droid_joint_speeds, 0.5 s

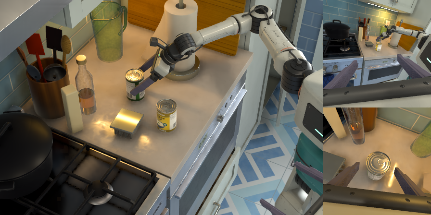R joints 87 111 -89 109 -119 59 -131, 378 -687 79, 48 -45 -76, -68 -74 1, 113. L joints 36 35 -6 128 -73 78 0, 361 52 258, 6 -96 -28, -93 -16 33, 128. Torso joints 369. Camera 1087 623 1399, -38 -61 -70, -85 53 0

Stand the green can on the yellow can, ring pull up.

[-0.06, -0.13, -0.10, -0.19, -0.04, -0.16, 0.03, 0.43, 0.00, 0.00, 0.00, 0.00, 0.00, 0.00, 0.00, 0.00, 0.000]
